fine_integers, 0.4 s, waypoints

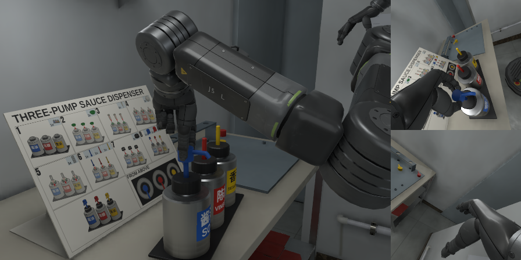R 628 -316 371, 0 0 -100, 83 56 0, 96, tips 15 -12 123, 21 106 124, 4 106 125, -13 107 122, -28 104 102. L 109 579 206, -2 -3 -100, -93 37 1, 22, tips 11 -26 124, 24 -62 125, 7 -64 126, -11 -43 56, -22 -42 51. Base. Camera -482 796 421, 89 -36 -27, -37 -93 0
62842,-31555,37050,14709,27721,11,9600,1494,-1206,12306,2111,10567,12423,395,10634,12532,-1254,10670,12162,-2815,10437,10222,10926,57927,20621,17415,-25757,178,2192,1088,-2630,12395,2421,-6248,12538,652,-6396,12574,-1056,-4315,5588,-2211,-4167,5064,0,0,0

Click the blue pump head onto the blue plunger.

62833,-31565,37041,14711,27724,9,9600,1492,-1200,12307,2112,10562,12425,393,10631,12533,-1256,10666,12164,-2816,10434,10224,10898,57932,20598,17402,-25757,150,2649,1108,-2365,12408,2386,-6550,12537,645,-6702,12584,-1076,-4336,5570,-2170,-4166,5052,-3,-16,3
